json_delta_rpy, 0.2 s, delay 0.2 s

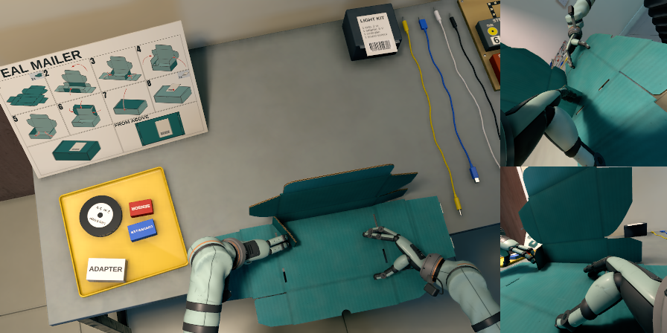R 434 -116 813, 8 84 -53, 99 -2 13, 81, tips 17 -7 103, 18 89 104, 3 90 105. L 497 140 822, 17 -2 -99, -12 99 -4, 81, tips 13 31 89, 18 -110 90, 4 -110 91. Base. Camera 219 216 2143, 34 -8 -94, -23 -97 0

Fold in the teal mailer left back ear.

{"right": {"grip": 0.86, "thumb": {"thumb_x": -1.0, "thumb_y": -0.3, "thumb_z": 0.1}}, "left": {"position": {"x": 16.3, "y": -13.7, "z": -0.6}, "rotation": {"roll": -0.3, "pitch": -0.6, "yaw": -1.8}}}
